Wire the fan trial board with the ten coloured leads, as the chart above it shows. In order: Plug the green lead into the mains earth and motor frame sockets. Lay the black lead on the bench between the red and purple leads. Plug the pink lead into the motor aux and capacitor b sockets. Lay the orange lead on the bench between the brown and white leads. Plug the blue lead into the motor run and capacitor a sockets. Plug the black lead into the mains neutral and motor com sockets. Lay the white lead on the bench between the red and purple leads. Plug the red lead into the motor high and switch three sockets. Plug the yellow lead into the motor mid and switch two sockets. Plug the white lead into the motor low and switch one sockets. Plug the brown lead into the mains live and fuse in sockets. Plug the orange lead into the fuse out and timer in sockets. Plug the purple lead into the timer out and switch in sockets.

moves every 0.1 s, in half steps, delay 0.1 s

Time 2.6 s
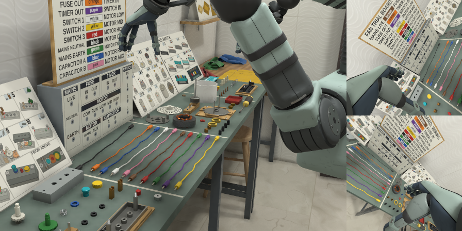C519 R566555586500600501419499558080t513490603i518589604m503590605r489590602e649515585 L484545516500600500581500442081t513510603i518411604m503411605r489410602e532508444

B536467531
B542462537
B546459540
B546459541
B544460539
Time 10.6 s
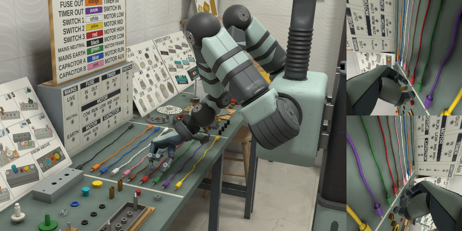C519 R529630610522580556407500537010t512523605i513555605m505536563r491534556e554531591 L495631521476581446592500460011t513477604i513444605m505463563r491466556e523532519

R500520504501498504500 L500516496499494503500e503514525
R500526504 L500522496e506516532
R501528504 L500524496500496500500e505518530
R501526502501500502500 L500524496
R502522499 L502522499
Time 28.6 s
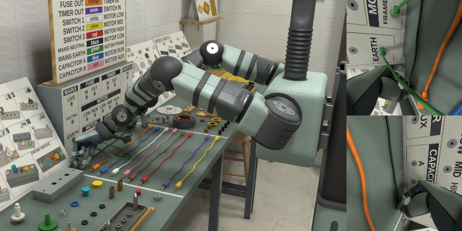C519 R463637629511580559402498520001t512530604i514549606m506538553r491536547e537562607 L435639538478581445593500463001t512470604i513450606m505462553r491465547e501559512

R554458485500504500500t502511497i501488496 L548458486t502490497i502511497r500499499
R579464478500506500500t502507498i500491497 L574466480t501494498i501507498r500499500
R591474475500506500500t502506498i500492497m500500501r500500501 L586476479t501495498i501506498m500500501r500500501e520456486
R595484474500506500500t502508498i500491497m500500502e524456501 L586486479t501493498i501507498e526454501
R595492474500508500500t502510497i501490497e523448476 L586492477t501491497i501508497e533452513
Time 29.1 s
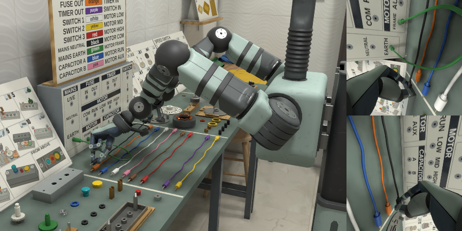C519 R480629623513580559403498524002t513528605i514549606m506538553r491536548e543551611 L451631533478581445593501463002t512470604i513450606m505462554r491464548e505548507

R595494474500508500500t501511497m499500500e522448463 L586494477t501490497i501509497e540452521
R595494474500508500500t501512496i502488496m500500499r500500499e524452456 L585496476t501494498i501506498e541458523
R595494474499508498500t501513496i502487495e523458459 L588494477m500500501e538466520
R595496474499508498500i502486495m500500499e524460452 L588494477r500500501e545466528
R595498474500508500500e521468453 L586496479m500501502e545470532
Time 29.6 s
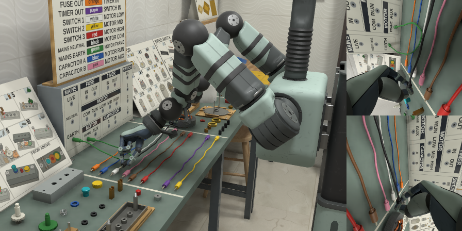C519 R505628617517580558405498530001t513529605i513549606m506538554r491536547e550537602 L474630527478581445593501463002t512470604i513450606m505462554r491465548e515536511

R596500476500508500500i502487495 L586500477t501493498i501507498
R589504476499506498500 L582506479t501494499i501506499e536488538
R567518480499506498500 L563518484e528502545
R542530488t501512496i502489496 L539530489
R519536495t501510497i502490497 L518536495i500506498
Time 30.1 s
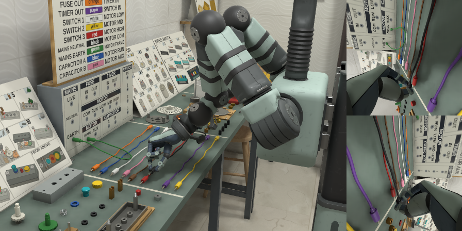C519 R527631611520580557407498536001t513529605i513548606m505538553r491536547e553532592 L494632521478580445593501463001t512470605i514449606m505463556r491465549e526531521

R506534498t501507498i501494498 L504534499r500500501
R502526499m500500501r500500501 L502526499
R502516499i501493498m500500502r500500502 L502516499
R504506499 L504508500
R504502499
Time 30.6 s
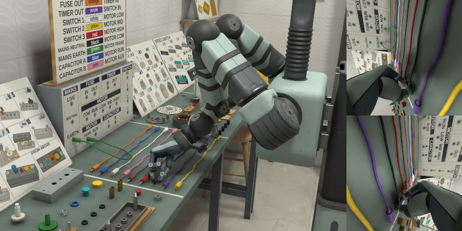C519 R528638610520580557407498536002t513529605i513549606m505538554r491536548e548538588 L494639521478580445593500463001t512470605i513450606m505463556r491465550e524537528

hold
L502500499t501493497i501508497r500500499
Rt501506499i501493498 Lt501494498i501507498m500500499
Rt500502499i500498499 Lt500498500i500502500m500500499r500500499
Rt500499500i500501500 Lt500500501i500499500m500500501r500500501
Lt500501500m500500501r500500501
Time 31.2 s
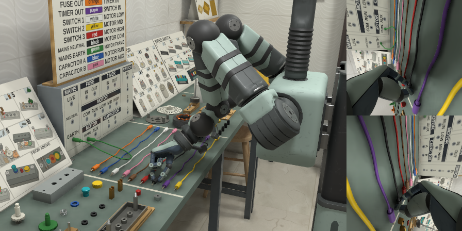C519 R528638610520580557407498536003t513528605i513550606m505538555r491536549e547538588 L495639521478580445593500463002t512471605i513449606m505463555r491465549e524538528

Rt500499500i500501500 Li500498500
Ri500502500 Lt501501499i500498500
Rt500497500i499504500 Lt500503500i499496500
Rt500494499i499509499m500500502r500499502 Lt500507500i499493500m500500501r500501502
Rm500499503r500499504 Li499493500m500501503r500501503
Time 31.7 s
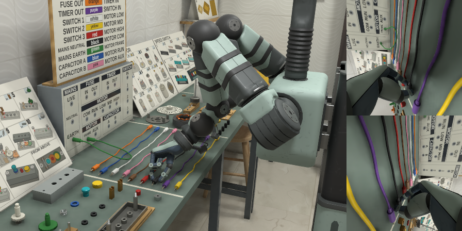C519 R528638610520580557407498536006t513526605i513552606m505538555r491536549e547538588 L495639521478580445593500463006t512473605i513447606m506463557r491465550e524538528

Rt500497500i500504500m500500503r500499504 Lt501506500r500501504
Ri500499500r500499504 Li500500499m500501503r500501503
Rt500501500m500500502 Li500502500m500500502
Rm500500502 Li500503500m500500502r500500501
Rt500501500r500500501 Lr500500501
R500496500m500500502 L502496499t501500500m500499501
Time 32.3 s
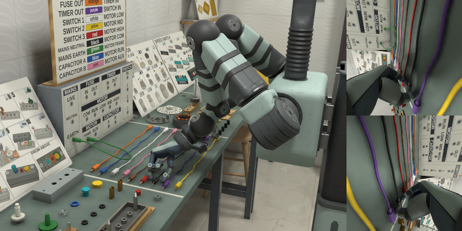C519 R528638610520580556407498536012t513522604i513556605m505537559r491534555e547538588 L495639521478580445593500463013t512479604i512443606m506464561r492466555e524538528

R498480501 L500478500i500501500
R493460503 L493458503t500499500m500499501
R473444513m500500501 L473440513t500498500
R447442523m500500501 L449436524
R424460532 L427458533500502500500
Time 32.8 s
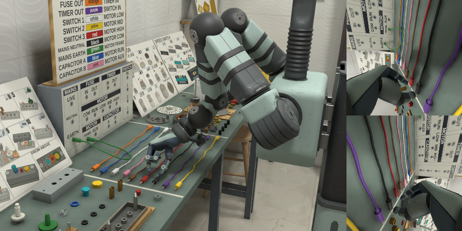C519 R525631612520580557407498536011t513523605i513556605m505537561r491534555e553532592 L492631522478580445593500463012t513478605i512444606m506463562r492466555e526531521

R412486538m500500501 L416488537
R423508534e475530529 L427510533e463530499
R446520525 L449522522
R475524512 L474524510501502502500
R494520502 L493520505
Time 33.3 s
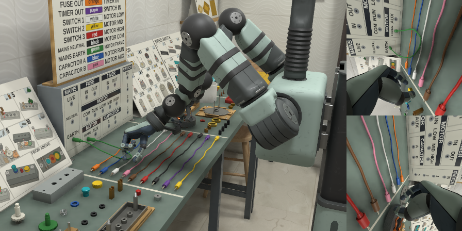C519 R506628620521580556407499536011t513523605i513556605m505537562r491534555e552535601 L473629531478581445593499463011t513477605i512444606m506463562r492466555e520533516

R502510499 L502510499
hold
hold
hold
hold
hold
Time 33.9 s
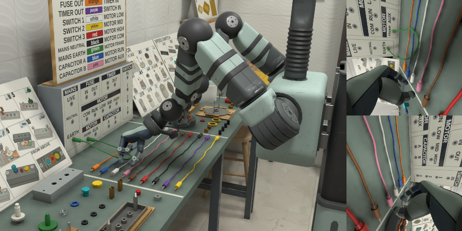C519 R505631621520580556407499536011t513523605i513556605m505537562r491534555e549537601 L472632531477581445592500462011t513477605i512444606m506463562r492466555e518535517

R501498497
L502500499
hold
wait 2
R503514501 L502514499500498500500
R503528503501500502500 L504530499
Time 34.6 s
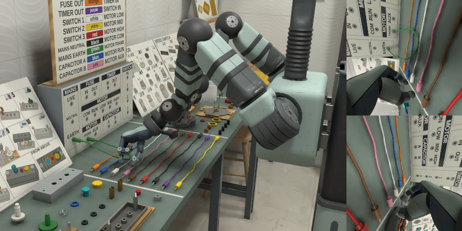C519 R504631621520580556407499536011t513523605i513556605m505537562r491534555e549537600 L472632531477581445593500462011t513477605i512444606m506463562r492466555e518536517

R503530501 L502532499
R502524499 L502526499
R502518499 L502518499
R502512499 L504512499
hold
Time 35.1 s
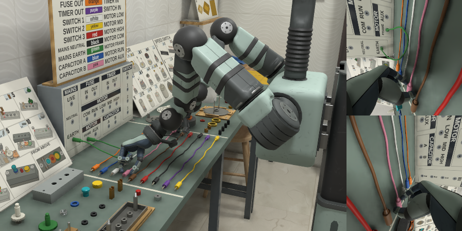C519 R504638621520580557407498536011t513523605i513556605m505537562r491534555e546542600 L472639531478581445593500463011t512477604i512444606m506463562r492466555e516541521

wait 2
Rt501504500i500497500 Lt501497500i501505500
R503502501t501505500i500495500 Lt501496500i501506500
Li501507500
Rt501506500i501494500 Lt500495500i501508499
Rt501505500i501494500 Lt500496500i501509499
